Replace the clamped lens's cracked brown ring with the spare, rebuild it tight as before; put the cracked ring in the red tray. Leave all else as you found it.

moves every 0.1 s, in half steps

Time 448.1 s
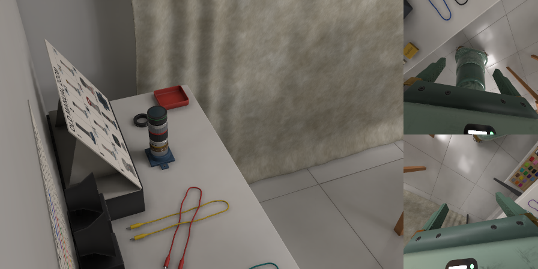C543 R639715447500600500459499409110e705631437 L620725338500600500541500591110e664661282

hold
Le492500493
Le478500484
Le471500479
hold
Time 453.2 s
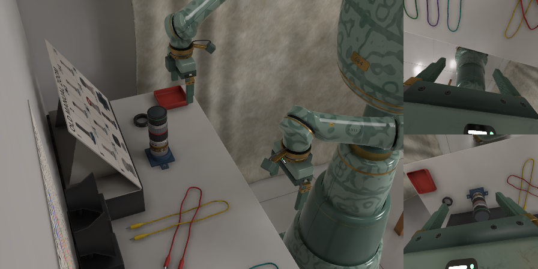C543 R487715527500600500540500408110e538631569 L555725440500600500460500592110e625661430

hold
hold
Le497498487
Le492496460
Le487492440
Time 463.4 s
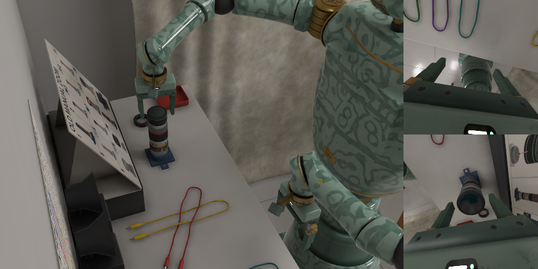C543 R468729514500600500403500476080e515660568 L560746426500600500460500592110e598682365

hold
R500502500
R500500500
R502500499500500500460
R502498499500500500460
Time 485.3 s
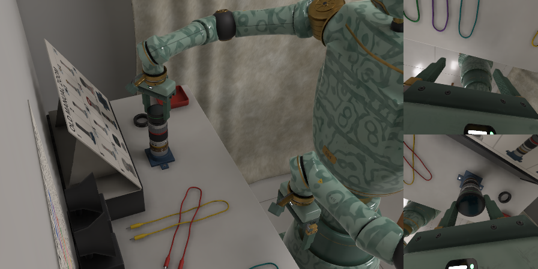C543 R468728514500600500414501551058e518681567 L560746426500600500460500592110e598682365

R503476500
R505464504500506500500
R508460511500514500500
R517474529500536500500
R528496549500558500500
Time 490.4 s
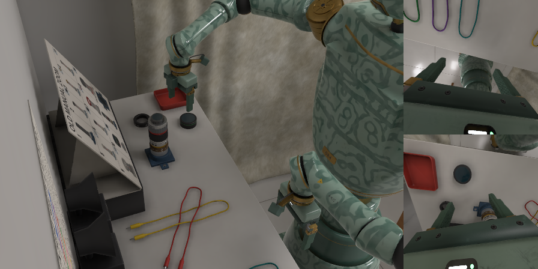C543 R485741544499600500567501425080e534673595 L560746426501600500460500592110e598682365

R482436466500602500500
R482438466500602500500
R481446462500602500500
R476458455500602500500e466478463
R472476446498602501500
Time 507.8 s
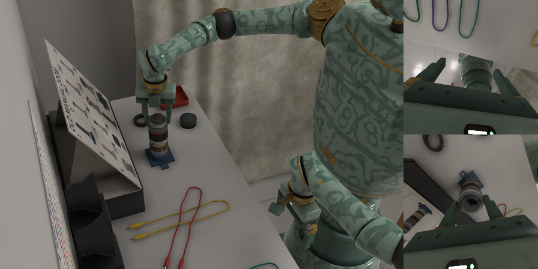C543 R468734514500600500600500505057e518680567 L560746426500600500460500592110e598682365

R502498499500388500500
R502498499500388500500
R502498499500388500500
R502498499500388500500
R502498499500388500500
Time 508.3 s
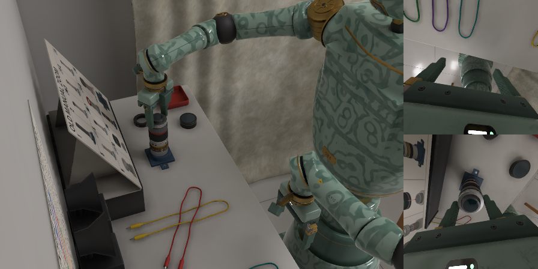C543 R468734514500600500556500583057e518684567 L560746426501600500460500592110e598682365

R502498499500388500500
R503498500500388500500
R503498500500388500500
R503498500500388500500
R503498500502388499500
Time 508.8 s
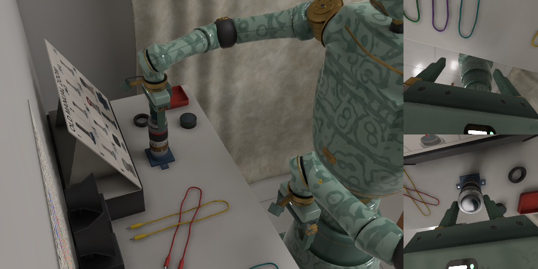C543 R468734514500600499449501586057e519687566 L560746426501600500460500592110e598682365

R503498500502394499500
R503498500500434500500
hold
R503498500500496500500
hold
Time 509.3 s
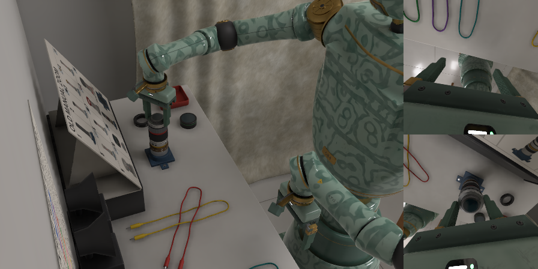C543 R468734514500600500414500550057e520688565 L560746426501600500460500592110e598682365

hold
R503498500500518500516
R501498502500542500500
R501498502500572500500
R501500502500596500500
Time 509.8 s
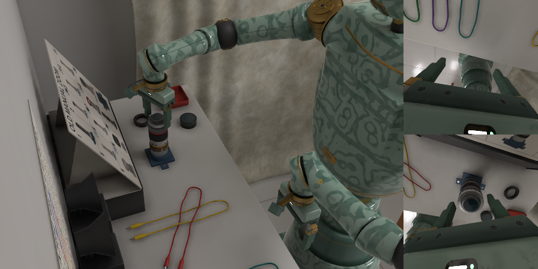C543 R468734514500600499431501573073e519687565 L560746426500600500460500592110e598682365

R500500500500608500500
R500498500500610500500
R502498499500612500500
R502498499500612500500
R501500502500610500500
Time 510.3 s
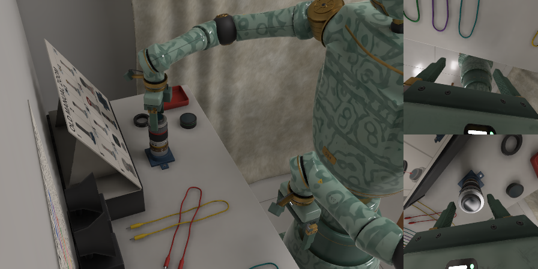C543 R468734514500600499525501597073e518684566 L560746426500600500460500592110e598682365

R500500503500610500500
R500498500500610500500
R502498499500610500500
R502498499500612500500
R501500502500612500500
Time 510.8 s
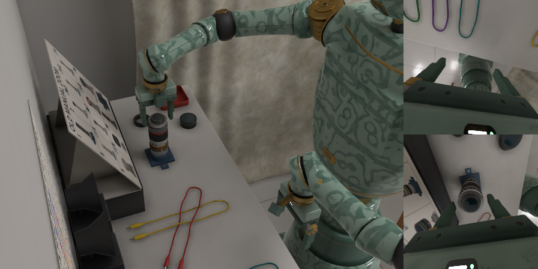C543 R468734514500600500592500540073e518681567 L560746426500600500460500592110e598682365

R501498502500610500500
R501498502500608500500
R500498500500610500500
R500498500500604500460
R501500502500564500460
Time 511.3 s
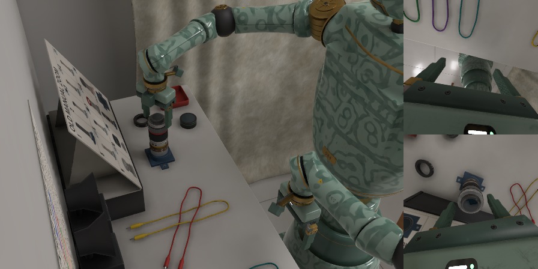C543 R468734514500600500577500436068e517677568 L560746426500600500460500592110e598682365

R503498500500520500460
R501500502500486500490
R501498502500460500490
R501498502500430500490
R500498500500404500500
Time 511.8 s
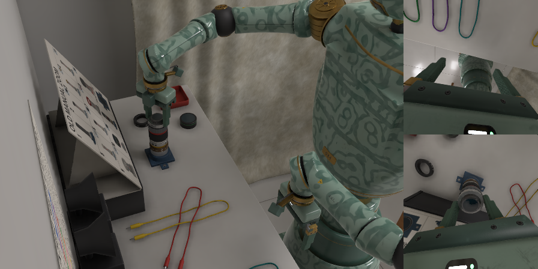C543 R468734514500600500583500444056e517678568 L560746426501600500460500592110e598682365

R500498500500392500500
R500498500500390500500
R501498502500390500500
R501496502500388500500
R500496500500390500500
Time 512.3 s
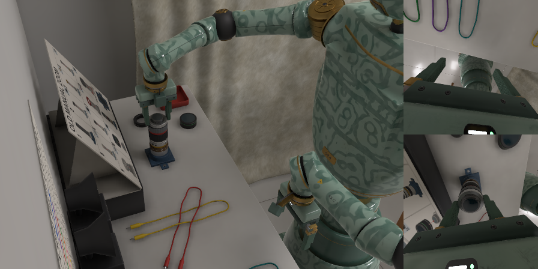C543 R468734514500600500588501548056e518681568 L560746426501600500460500592110e598682365

R500496500500390500500
R500496500500390500500
R500496500500388500500
R500496500500390500500
R500494500501390502500
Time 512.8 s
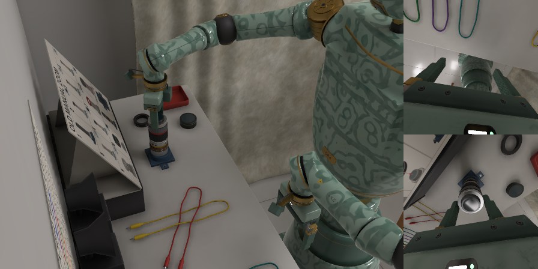C543 R468734514500600499505501600056e519684566 L560746426500600500460500592110e598682365

R500494500501392502500
R502494499500390500500
R502494499500390500500
R503500500500396500500
R501500502500436500500
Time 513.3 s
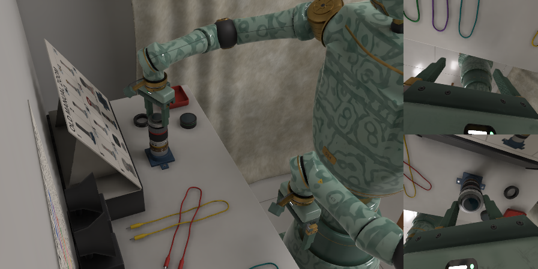C543 R468733514500600499420501560056e519687565 L560746426500600500460500592110e598682365

R500500500500476500500
R500498500500496500500
hold
hold
R503488500
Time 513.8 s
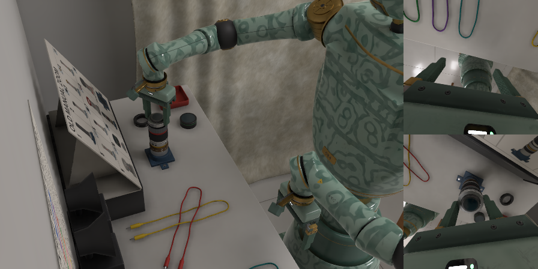C543 R468733514501600500414501550056e519688565 L560746426501600500460500592110e598682365

R503474500
R501454502
R501440502500504500500
R504448512500520500500
R508468527500540500500
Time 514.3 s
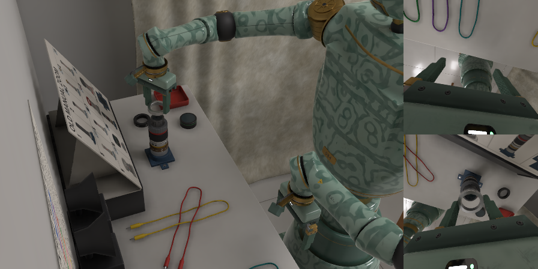C543 R469722516500600500419500559056e518681567 L560746426500600501460500592110e598682365

R514498547500568500500
R519520561500590500500
R522534569499602498500
R522538569499606498500
R521542567500608500500
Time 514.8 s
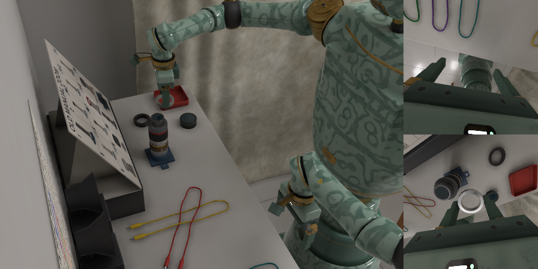C543 R473728532500600499492501600056e524679582 L560746426500600501460500592110e598682365

R519544564500608500500
R515552549500606500500
R510562530500606500500
R505574514500608500500
R501580504500608500500
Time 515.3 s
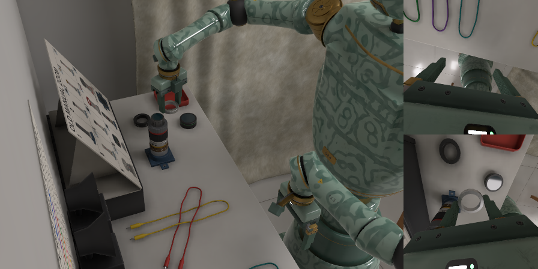C543 R476745541500600500579500561056e530680589 L560746426500600500460500592110e598682365

R500582500500608500500
R500580500501602502500
R502574499501588502500
R502564499500568500500
R500554500498540501500
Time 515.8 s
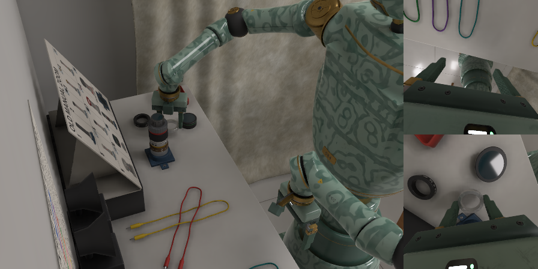C543 R476765541500600500599500487056e530688585 L560746426500600500460500592110e598682365

R500540500500516503500
R501528502
R500516500
R502508499
hold
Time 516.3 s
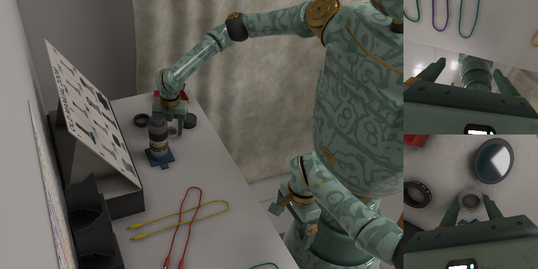C543 R476771541499600500599501484056e531691583 L560746426500600500460500592110e598682365

hold
hold
R500498500500500500524
hold
hold
hold
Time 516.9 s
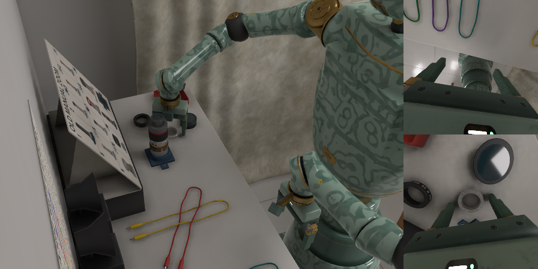C543 R476771541499600500599501484080e531691583 L560746426500600500460500592110e598682365

R500494500
R499482498500498500500
R495458494500490500500
R488434484500482500500
R481414475500472500500
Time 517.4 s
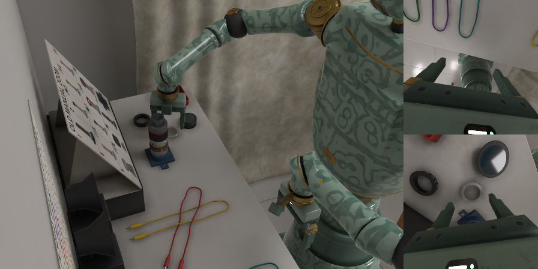C543 R474760539499600500600501493080e530688584 L560746426500600500460500592110e598682365

R474406469500466500500
R472400466500462497500
R473400465500460497500
R478406459500460500500
R487416447500462500500
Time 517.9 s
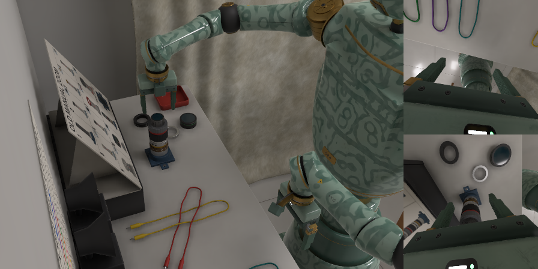C543 R468737530500600500597500525080e523681578 L560746426501600500460500592110e598682365

R496432435500464500500
R502450430500466500500
R507480440500474500500
R507518460500482500500
R503550480500492500500
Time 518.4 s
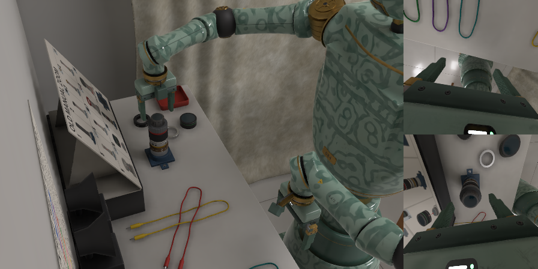C543 R468728515500600500587500550080e518679568 L560746426500600500460500592110e598682365

R502568493
R502570499
R500562500
R501546502
R501528502
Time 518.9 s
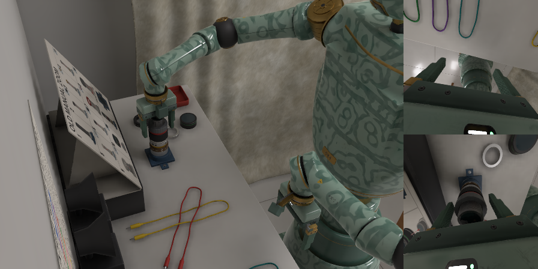C543 R468745514500600500586500551080e519687566 L560746426500600500460500592110e598682365

R500514500
R500506500
hold
hold
R503498500500500500460
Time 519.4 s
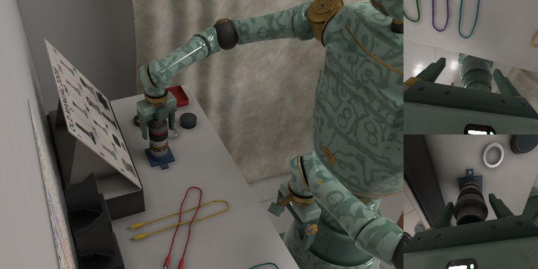C543 R468747514500600500586500551079e520688566 L560746426500600500460500592110e598682365

R502498499500500500460
R500498500500500500460
R500498500500500500490
R500498500500500500490
R500498500500500500490
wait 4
R503488500
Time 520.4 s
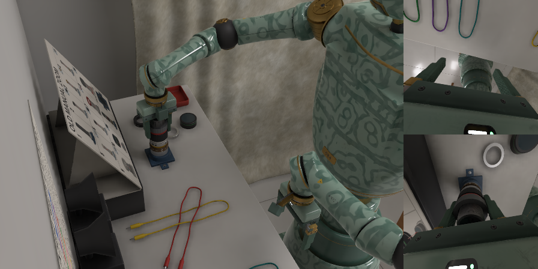C543 R468747514500600500586500551059e520688565 L560746426500600500460500592110e598682365

R503474500
R501452502
R500436500
R500424500
R503422500
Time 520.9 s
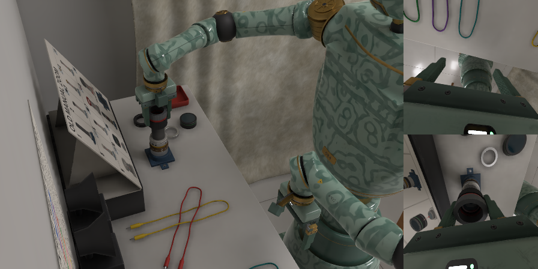C543 R468732514499600500586501551059e518682567 L560746426501600500460500592110e598682365

R504424499
R508430497
R523458487
R543488474
R562522463
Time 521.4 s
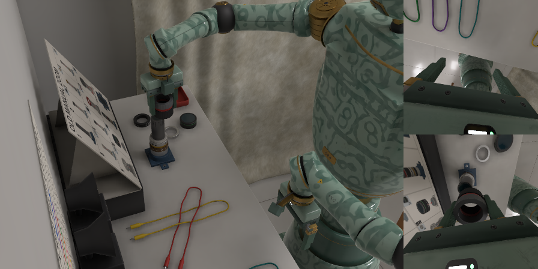C543 R473721511499600500586501551059e517675569 L560746426501600500460500592110e598682365

R574544456
R576558455
R568568458
R551580468
R537592479
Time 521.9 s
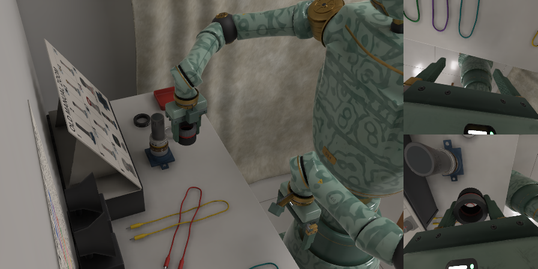C543 R491740500500600500586500551059e519684567 L560746426500600500460500592110e598682365

R529600485
R525600486
R520592487
R514580492
R508560497
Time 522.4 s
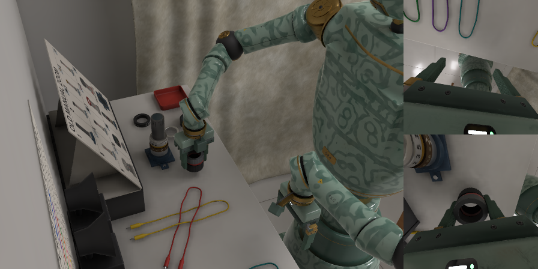C543 R497762497500600500586500551059e523697564 L560746426500600500460500592110e598682365

R503546500
R500528500
R500516500
R500506500
R501502502
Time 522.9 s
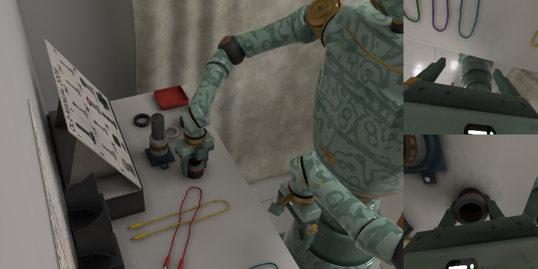C543 R497770497500600500586500551059e525701562 L560746426500600500460500592110e598682365

hold
hold
R500498500500500500521
hold
hold
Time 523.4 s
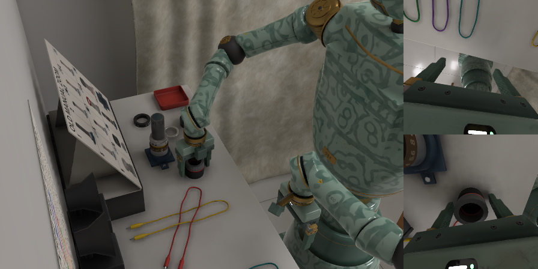C543 R497770497500600500586500551080e525701563 L560746426500600500460500592110e598682365

hold
hold
R501488502
R501474502
R500454500501498502500
R500438503504492502500
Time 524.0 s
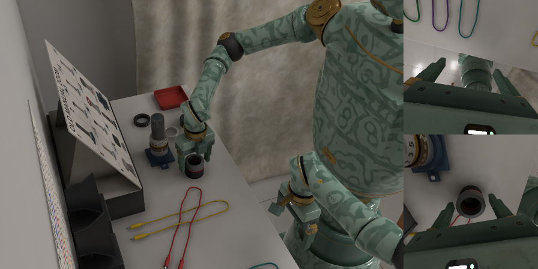C543 R497763497499600500586501552080e524698564 L560746426500600500460500592110e598682365

R496434511510480507500
R492442519517466512500
R487452525523452520500
R483458531527442525500
R478466534526440531500
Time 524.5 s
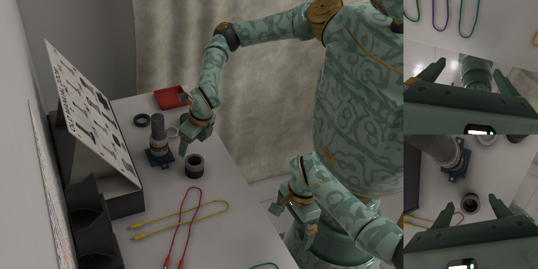C543 R493749503479597514559501581080e521691566 L560746426501600500460500592110e598682365

R475474537523438533500
R473482541518436537500
R473488541514436537500
R473490541508438540500
R475490537503438540500
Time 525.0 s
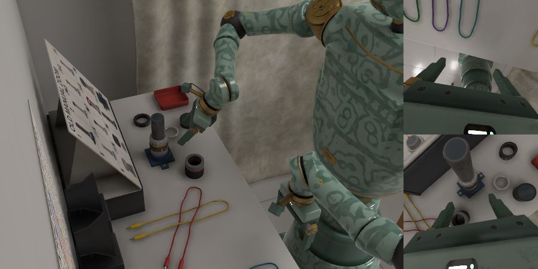C543 R486745513442581502505501600080e527688581 L560746426500600501460500592110e598682365

R475488534499438538500
R480488530495442534500
R487490523493456528500
R494494515493470518500
R498498507496486508500
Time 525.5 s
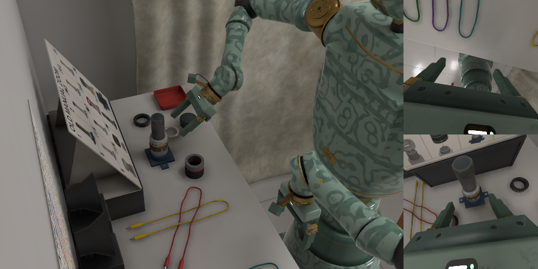C543 R482743519429565474466500594080e539680598 L560746426500600500460500592110e598682365

hold
hold
R500500500500500500500
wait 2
R493502498
R485506494
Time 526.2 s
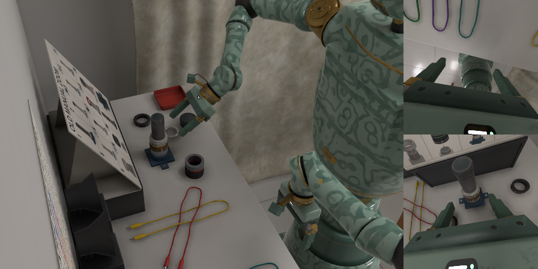C543 R481743519429564473464500593080e539679598 L560746426500600500460500592110e598682365

R472514489
R461520485
R454522482
R454522482
R462522486
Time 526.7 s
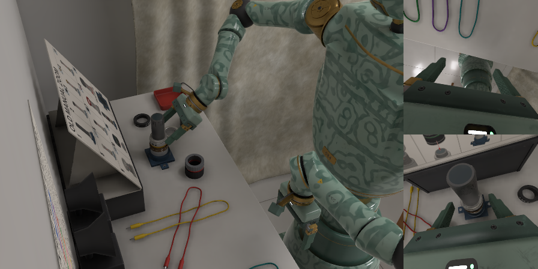C543 R470749515429565473464500593080e535684592 L560746426500600500460500592110e598682365

R472518489
R482512493
R489506496
hold
hold
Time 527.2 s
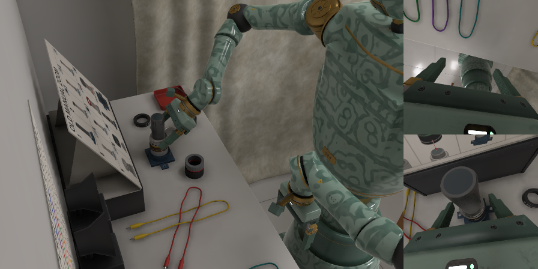C543 R466752513429565473464500593080e533687589 L560746426500600500460500592110e598682365

R502498499500500500460
R500498500500500500460
R500500500498500501460
R500500500498500501490
R503500500500500500490
R503500500500500500490
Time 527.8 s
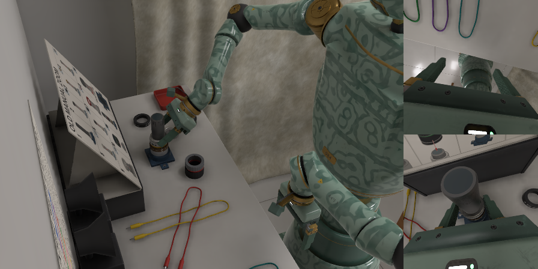C543 R466752513428564472464500593057e533687589 L560746426500600500460500592110e598682365

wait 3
R500500500
hold
hold
R500490500
R500476500
R500454500
R503438500
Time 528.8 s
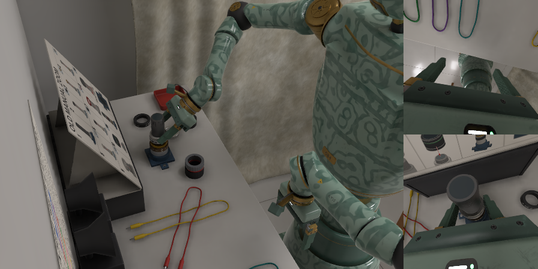C543 R466749513428564472464501593057e533684590 L560746426501600500460500592110e598682365

R502428499
R500424500
R502424499
R502424499
R506430501
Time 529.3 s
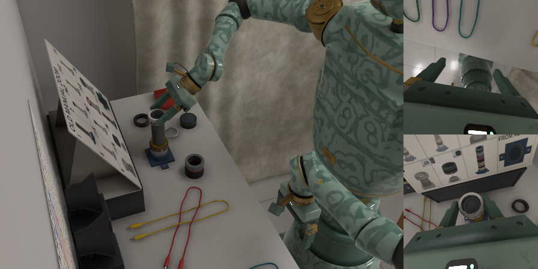C543 R466728513428564472464500593057e534676594 L560746426501600500460500592110e598682365

R512436503
R528456511
R547482519
R557510522
R558532524
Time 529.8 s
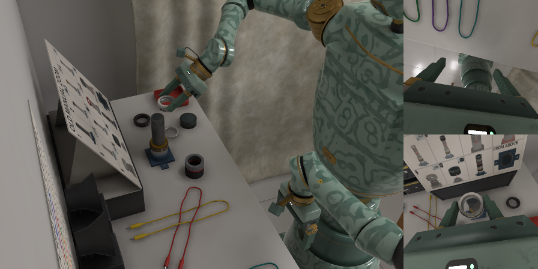C543 R474719516428564472464500593057e538671600 L560746426501600501460500592110e598682365

R547556519
R535572513
R530582510
R527582509
R528584511
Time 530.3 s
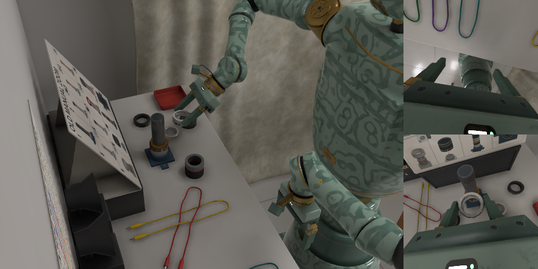C543 R485738520428564472464500593057e542676601 L560746426500600500460500592110e598682365

R528582511
R528582511e499530488
R524580509
R520572507
R516564508502500499500
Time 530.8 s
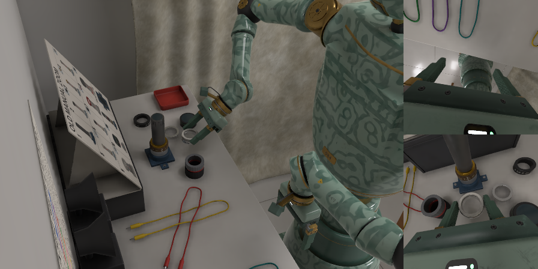C543 R492759523428564472464501593057e542685598 L560746426500600500460500592110e598682365

R509550506
R504540502
R503526500
R502516499
hold
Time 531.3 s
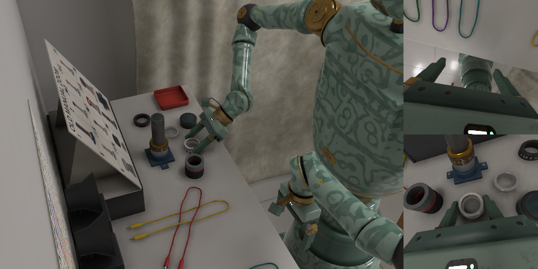C543 R493769523429564472464500593057e542690596 L560746426500600500460500592110e598682365

hold
hold
R501500502500500500523
hold
hold
R500498500
